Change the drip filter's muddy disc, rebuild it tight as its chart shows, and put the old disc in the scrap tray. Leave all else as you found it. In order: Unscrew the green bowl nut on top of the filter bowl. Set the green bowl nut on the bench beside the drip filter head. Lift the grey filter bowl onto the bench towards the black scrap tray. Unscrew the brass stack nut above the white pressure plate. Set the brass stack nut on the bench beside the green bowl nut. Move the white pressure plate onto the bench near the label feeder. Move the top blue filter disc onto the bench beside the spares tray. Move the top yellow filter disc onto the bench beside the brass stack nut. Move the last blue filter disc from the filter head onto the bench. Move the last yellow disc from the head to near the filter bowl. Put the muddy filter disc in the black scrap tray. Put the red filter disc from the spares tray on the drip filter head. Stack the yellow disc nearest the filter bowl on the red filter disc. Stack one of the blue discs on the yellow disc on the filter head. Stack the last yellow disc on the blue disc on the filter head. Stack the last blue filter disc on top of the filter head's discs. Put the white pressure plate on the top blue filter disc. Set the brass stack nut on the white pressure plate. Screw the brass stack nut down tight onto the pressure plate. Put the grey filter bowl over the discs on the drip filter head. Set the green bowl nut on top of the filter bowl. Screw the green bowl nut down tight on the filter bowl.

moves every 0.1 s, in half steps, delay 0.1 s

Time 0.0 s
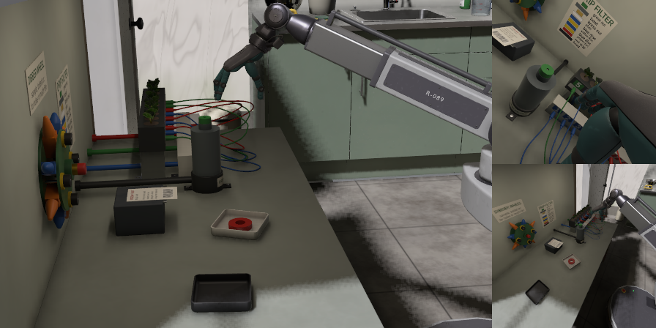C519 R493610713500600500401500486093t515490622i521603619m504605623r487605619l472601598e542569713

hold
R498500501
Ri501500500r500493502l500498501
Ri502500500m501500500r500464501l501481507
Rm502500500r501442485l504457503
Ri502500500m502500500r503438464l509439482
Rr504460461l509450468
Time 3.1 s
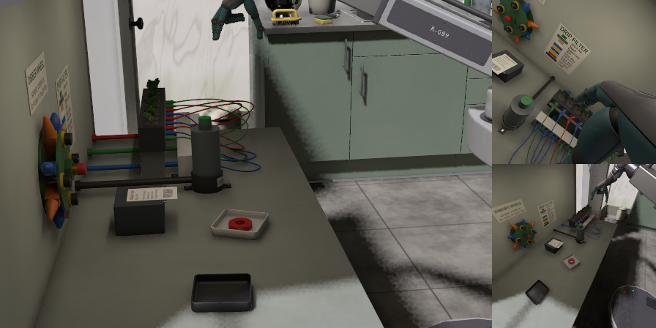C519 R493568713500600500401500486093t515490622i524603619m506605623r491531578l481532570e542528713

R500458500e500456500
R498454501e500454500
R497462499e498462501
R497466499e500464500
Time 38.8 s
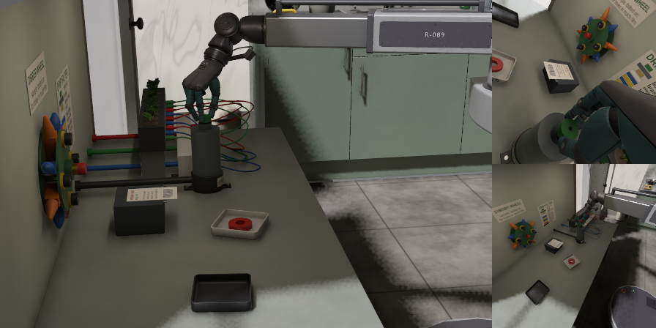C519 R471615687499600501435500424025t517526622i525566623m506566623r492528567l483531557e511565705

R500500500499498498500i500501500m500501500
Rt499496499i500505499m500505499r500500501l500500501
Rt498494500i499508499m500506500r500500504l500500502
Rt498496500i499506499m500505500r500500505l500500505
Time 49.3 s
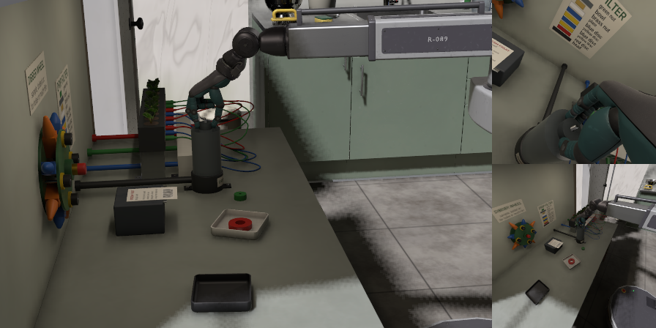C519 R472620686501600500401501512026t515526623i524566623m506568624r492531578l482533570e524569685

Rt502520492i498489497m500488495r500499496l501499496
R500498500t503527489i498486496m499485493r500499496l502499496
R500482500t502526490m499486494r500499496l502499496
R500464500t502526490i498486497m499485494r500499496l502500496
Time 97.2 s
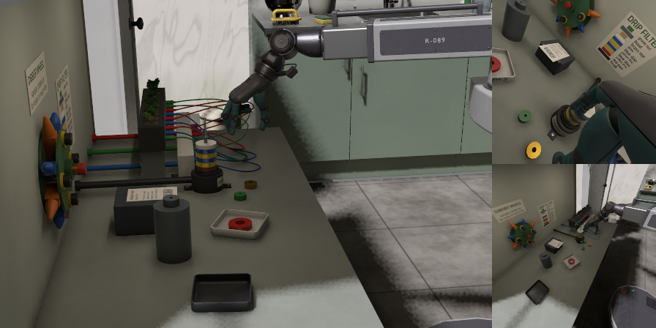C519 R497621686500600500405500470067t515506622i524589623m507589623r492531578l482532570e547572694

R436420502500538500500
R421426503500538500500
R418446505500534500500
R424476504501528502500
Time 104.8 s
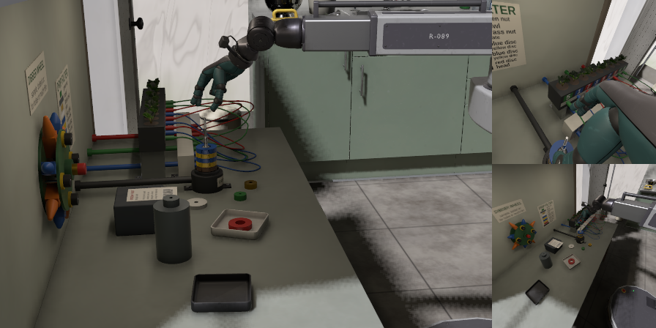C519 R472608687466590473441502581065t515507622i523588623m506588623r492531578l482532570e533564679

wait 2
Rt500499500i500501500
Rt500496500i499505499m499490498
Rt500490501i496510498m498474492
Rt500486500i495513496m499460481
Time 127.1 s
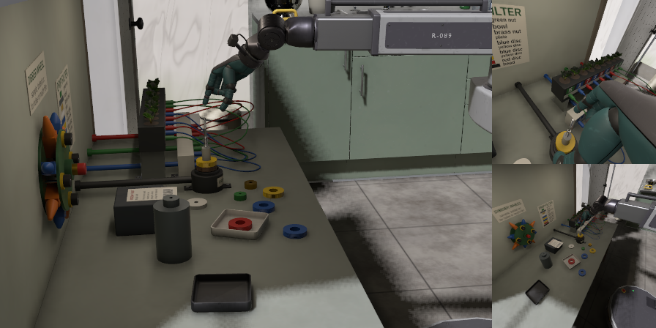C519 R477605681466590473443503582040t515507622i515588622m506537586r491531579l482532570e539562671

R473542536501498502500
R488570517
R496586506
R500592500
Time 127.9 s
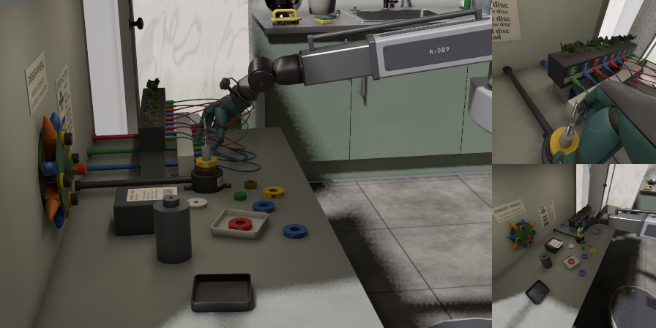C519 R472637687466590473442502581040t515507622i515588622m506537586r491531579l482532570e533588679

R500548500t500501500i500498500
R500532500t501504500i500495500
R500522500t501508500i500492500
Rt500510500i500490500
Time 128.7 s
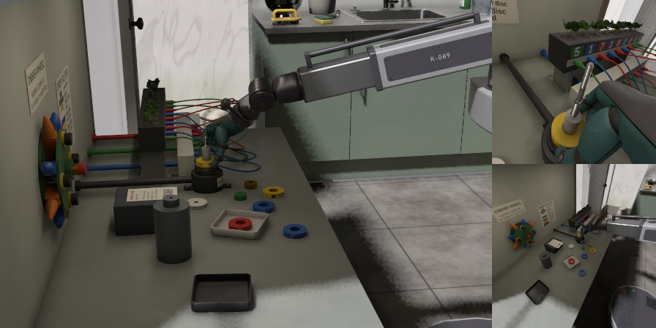C519 R472645687466590473442502581029t515514622i515580623m506537586r491531579l482532570e532595679

Rt501514497i502479497l502499496
R500498500t501515497i501482498m501498496r500499496l502499496
R500484500t501519496i502479497m500498496r500499496l502500496
R499464498m500498496r500499496l501499496
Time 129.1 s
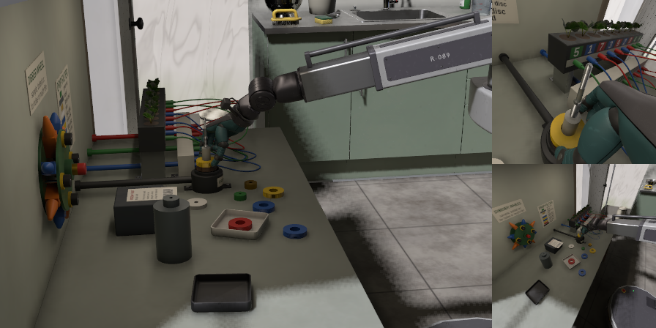C519 R472645688466590473442502581027t515514622i515577623m507534582r491530575l483531566e532595679

R499444498m500499496r500499496l501499496
R498430501m500499496r500499496l500499496
R498422501m500499496r500499496
R498422501m500499496r500499496l500500498
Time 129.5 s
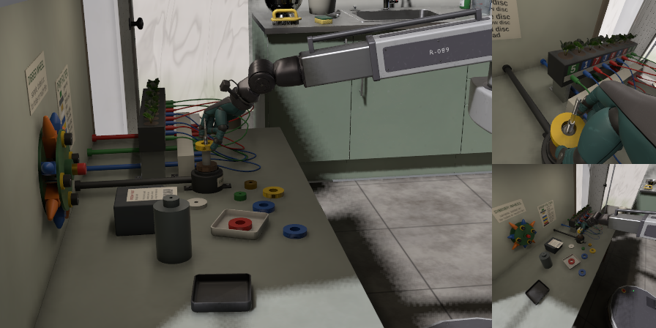C519 R472632687466590473442502581025t515515622i515577623m507533577r492529570l484530560e533586679

R500422500m500499496r500499496l500501498
R500424500
R498434496m500500497r500500496l500501498
R497448490
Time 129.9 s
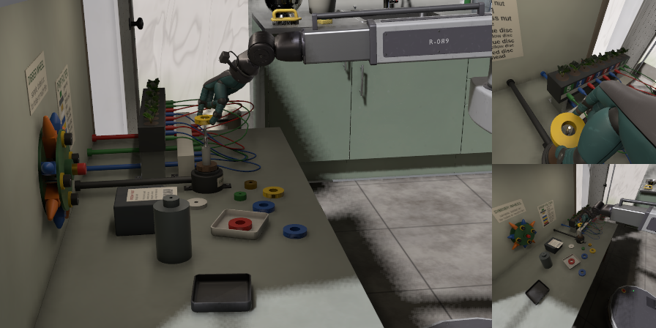C519 R473613687466590473442502581025t515515622i515577623m507532573r492528566l483531557e533568679

R503472470
R507494447m500501498r500501497
R512514420
R514530402
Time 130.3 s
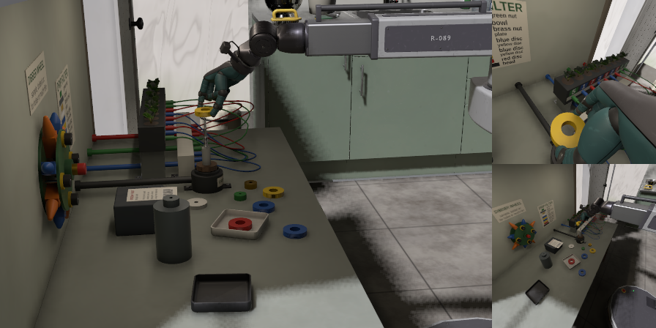C519 R474611676466590473442502581025t515515622i515577623m507533570r492529564l483531556e535566670

R517544389
R517552385500502500500
R516552383
R519552384
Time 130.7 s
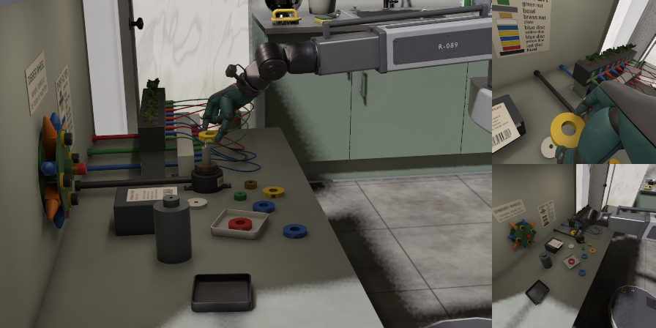C519 R478620654465590474443502582025t515515622i515577623m507533570r492529564l483531556e538573654

R519552384
R518554382
R519554384499500498500
R518552382
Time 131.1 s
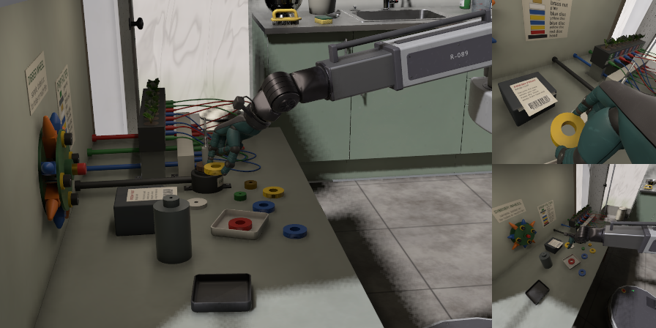C519 R483633625465590474443502582025t515515622i515577623m507533570r492529564l483531556e541585626

R517554385497502499500
R518556387
R517560394
R513562409
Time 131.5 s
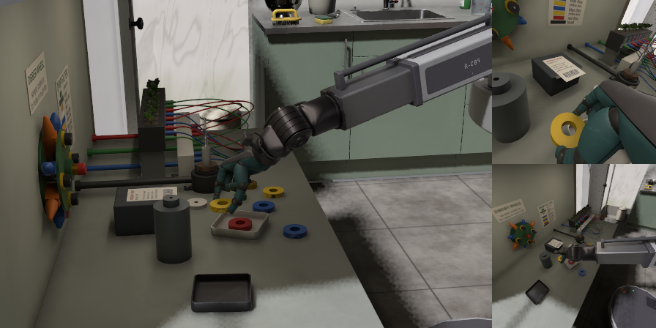C519 R486643603465590474444502583025t515515622i515577623m507533570r492529564l483531556e543593610

R508562436
R506558462
R503546483
R501536497
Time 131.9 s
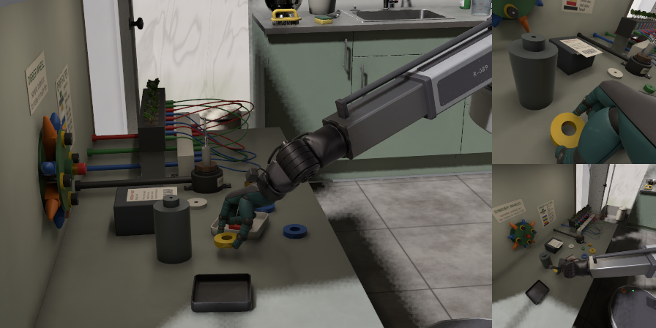C519 R488656590465590474444502583025t515515622i515577623m507533570r492529564l483531556e544604596

R499524503
R499518503t501512498i502485498r500500499
R499510503t500504500i500496500r500500499
R499504503t500499500i500501500r499500500
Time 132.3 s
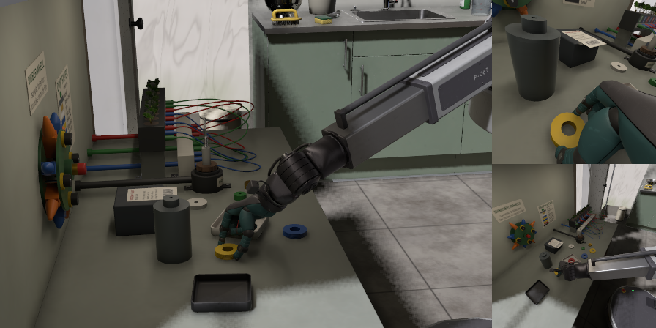C519 R488661590465590474444502583025t515514622i515577623m507533570r492529564l483531556e544610596

Rr499500500
Rt500499500i500501500r500500499
Rr501500500
Rt499497500i499504500m500500501l500500501
R496504502t499493499i500510499m500501507r500500503l500500504
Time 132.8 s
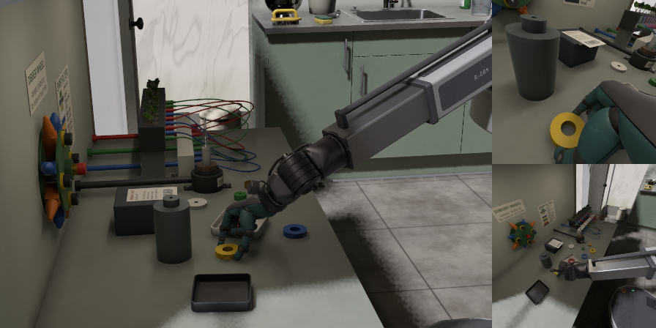C519 R489661590465590474444502583029t516512622i515579623m507533570r493529564l483531556e544610596

Rt499491499i500512499m500501511r499501506l500500506
R498492501t499491499i500512498m499502511l500500507
R499476503m499503509l500501509
R496458511t499500500i499500500m499502506r500500506
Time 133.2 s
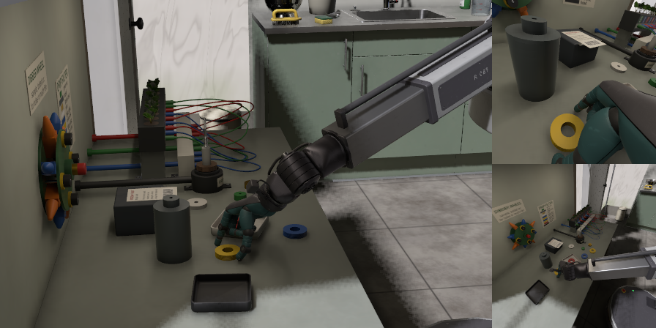C519 R488659590465590473444503583046t515503621i515592622m506535582r492530571l482531563e544608596

R495446522t500504501i500496501m500502504r500500505l500501504
R492436546r500501504l500501502
R487432573m500501502r500501502l500501502
R484432595m500500501r500501502
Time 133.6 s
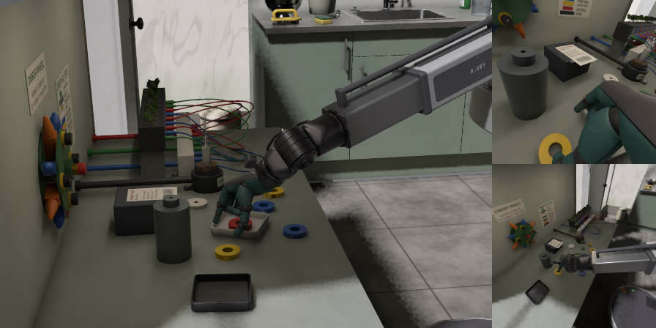C519 R487648597465590473444503583041t515506622i515589622m506536586r492530576l482532567e543600601

R483434606l500500503
R481436612
R480438613l500500501
R479438615501498502500l500500501
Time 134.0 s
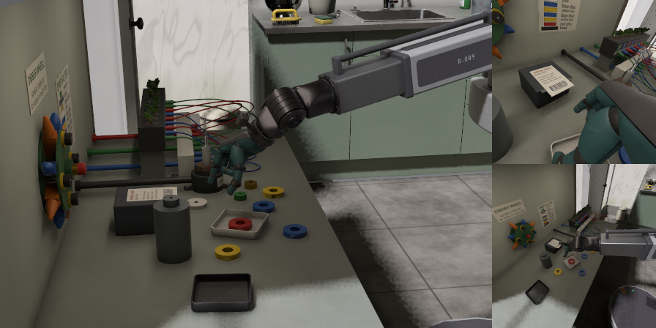C519 R483634620466590473443503582040t515507622i515588622m506536587r492531578l482532570e542587620

R480438617
R480438614
R480440613
R480440614502500499500
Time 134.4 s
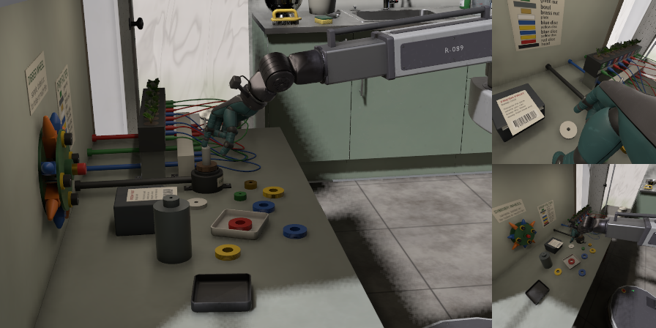C519 R479620645466590473442503582040t515507622i515588622m506536587r492531578l482532570e540575641

R480438614
R480442614500500500500
R482450613
R484470604
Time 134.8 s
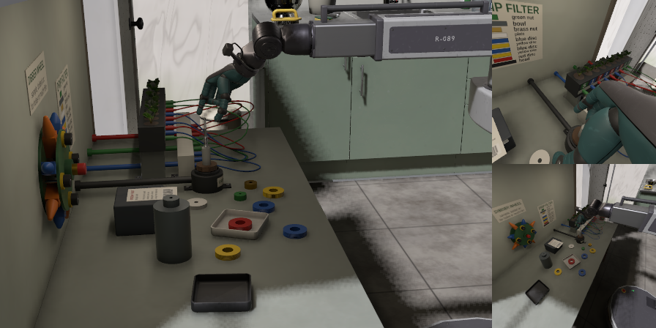C519 R475606673466590473442503581040t515507622i515588622m506536587r492531578l482532570e535562667

R485494588501500502500
R488526562
R493554535
R496574515
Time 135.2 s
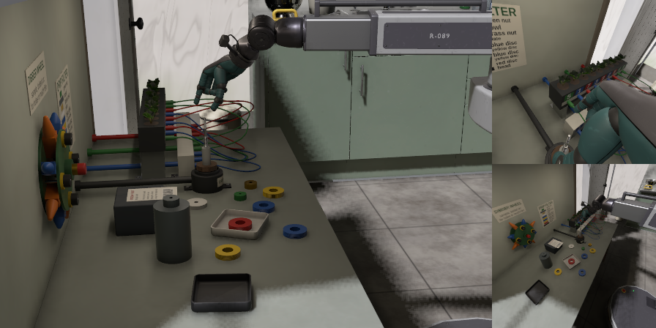C519 R472610687466590473442503581040t515507622i515588622m506536587r492531578l482532570e533566679

R498586505
R500592500
R500592500
R500588500
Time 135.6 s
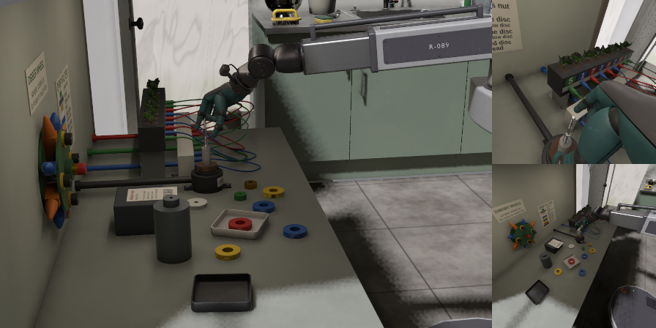C519 R472627687466590473442502581040t515507622i515588622m506536587r492531578l482532570e533578679

R500582500
R500568500
R500554500t500499500
R500538500t500503500i500496501
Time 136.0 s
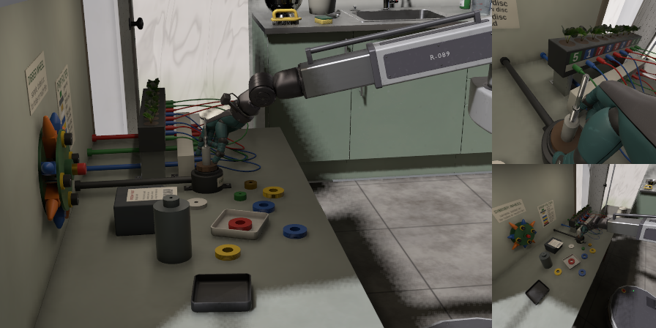C519 R472644687466590473442502581040t515507622i515588622m506536587r492531578l482532570e533595679

R500526500t500506500i500493501
R498514501t500510500i500490501
Rt500509500i500489500
hold
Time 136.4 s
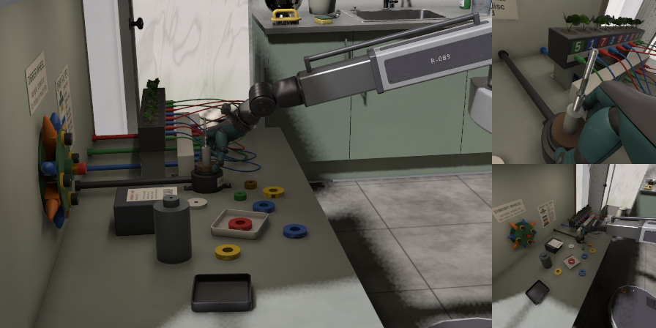C519 R472648687466590473442502581030t515513622i515581623m506536587r492531578l482532570e532598679

Rt500497500i500501500
Rt501505499i501494500m500499497r500499497l501499498
Rt501513498i501487500m500498496r500499496l502499496
Rt501514497i501485499m500498496r500499496
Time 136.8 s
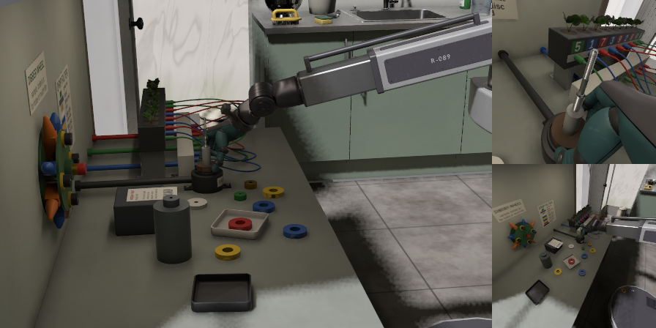C519 R472648687466590473442502581029t515513622i516579623m506536585r492531577l482532569e532598679

R500490500t501517497i501482498m500498496r500499496l502499496
R500474500m500498496r500499496l501499496
R498454501t501517497m500499496r500499496
R498436501m500499496r500499496l501499496
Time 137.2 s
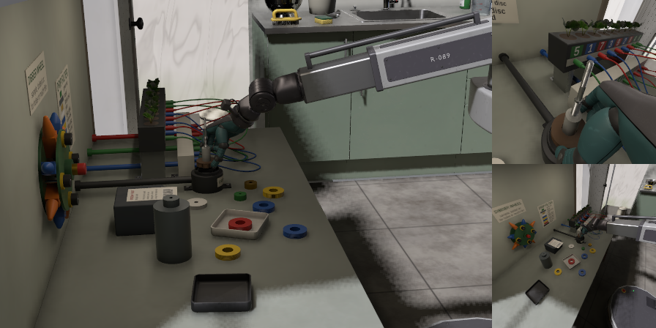C519 R472643687466590473442502581026t515514622i515578623m506533580r492529572l483530563e532593679

R500426500m501499496r500499496l501500496
R500422500m501499496r500499496
R498422501m500499496r500499496
R498422501m500499496r500500496l500500498
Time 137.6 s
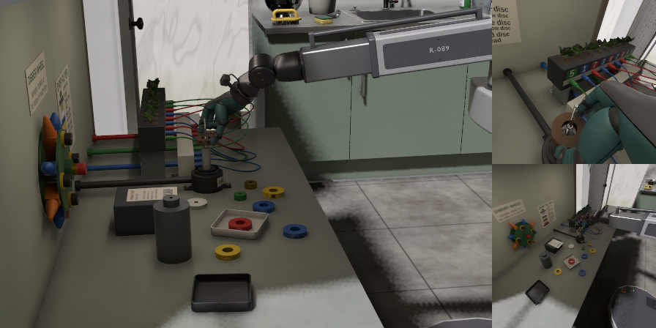C519 R472628687466590473442502581025t515514622i515578623m507532575r492528569l484530560e533583679

R498428501
R498432501m500500497r500500497l500501499
R499444489
R501460475m500501498r499500497l500501499
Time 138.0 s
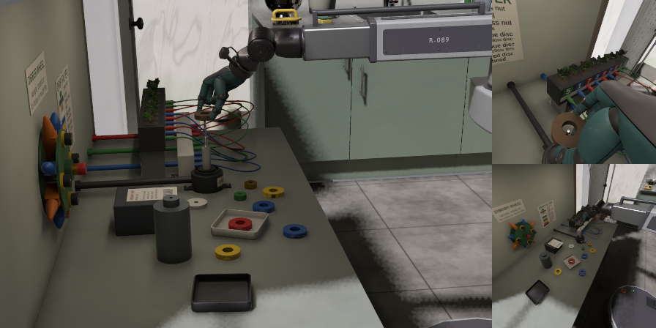C519 R472612687466590473442502581025t515514622i515578623m507531572r492528566l483530557e533569679

R504480449
R506498421500498500500
R508512398
R509522386
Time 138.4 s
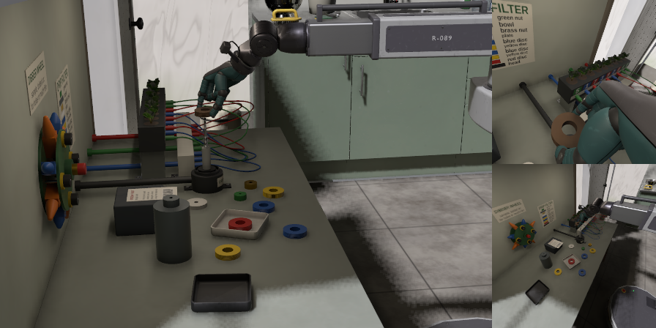C519 R474609674466590473442502581025t515514622i515578623m507532570r492528564l483531556e534565670

R510530379499498498500
R511532377
R511532377500498500500
R511532377500496500500
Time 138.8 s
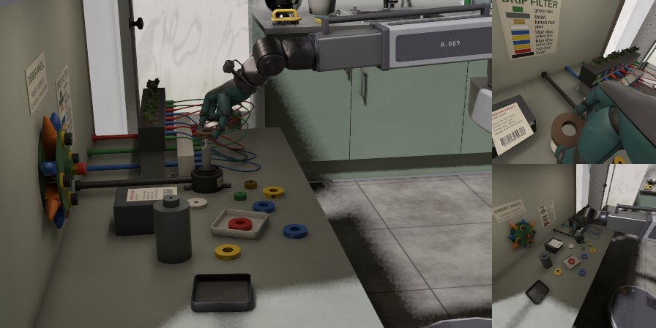C519 R477616644466590473441502581025t515514622i515578623m507532570r492528564l483531556e537571643

R511532377
R511534378497498499500
R511532378
R510532379500496500500
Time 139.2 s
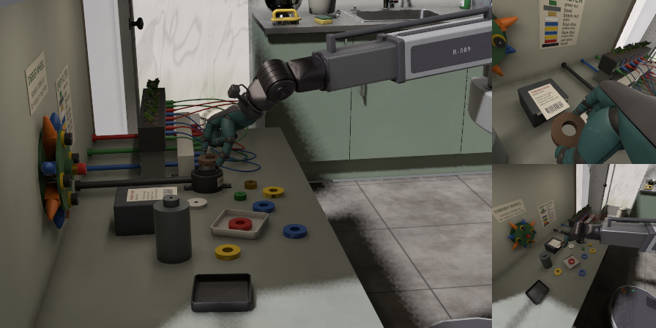C519 R479622620467590472440502580025t515514622i515578623m507532570r492528564l483531556e538576626

R511532377
R511532378
R511532381497498499500
R510532379
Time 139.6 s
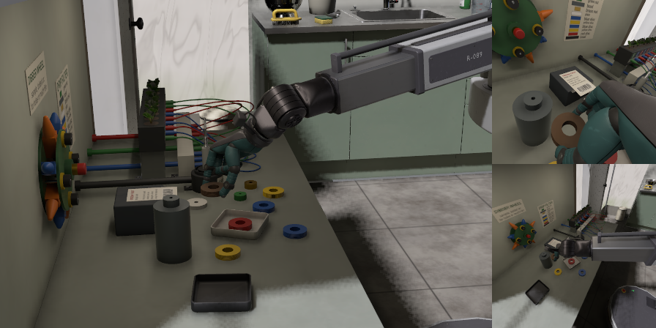C519 R482631590467590472438502579025t515514622i515578623m507532570r492528564l483531556e539583598

R511530378499496498500
R511530378t500517496r500501499l501500501
R510534384
R510538388498498501500
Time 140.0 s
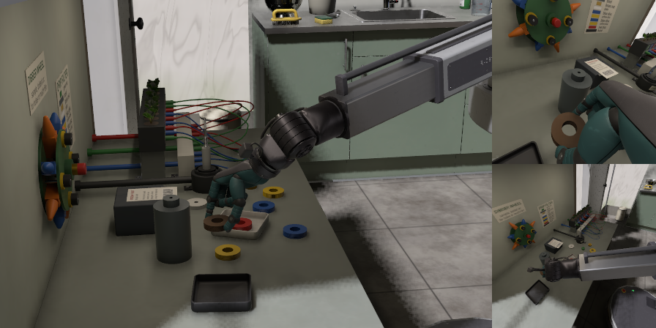C519 R485637566468590472437502578025t515515622i515578623m507532570r492528564l483531556e540588580

R509540404
R508540425
R505540451
R502536472
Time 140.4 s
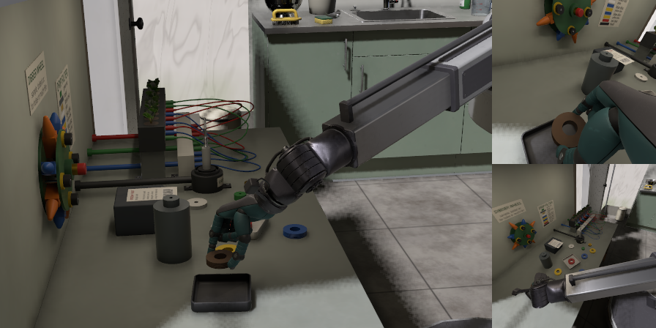C519 R487647546467590471437502578025t514515622i515579623m507532570r492529564l483531556e540598558

R499522489
hold
R499500503499498498500
R499500503
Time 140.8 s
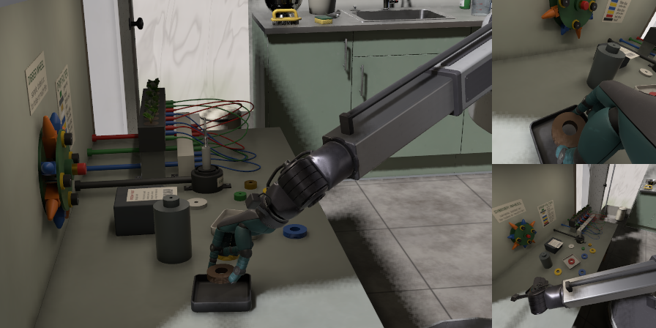C519 R487650544468590471437502577025t514515622i515579623m507532570r492529564l483531556e540600557

R499500503500500500500
hold
hold
R498506505
R499516512500502500500
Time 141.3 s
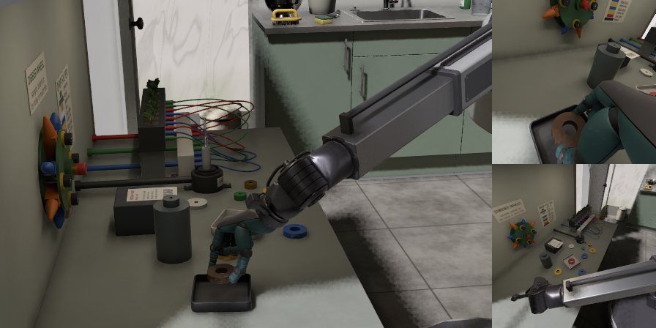C519 R487650544468590471436502577025t514515622i515579623m507532570r492529564l483531556e540601557

R498526514
R498534510500502500500
R498532505
R499526503
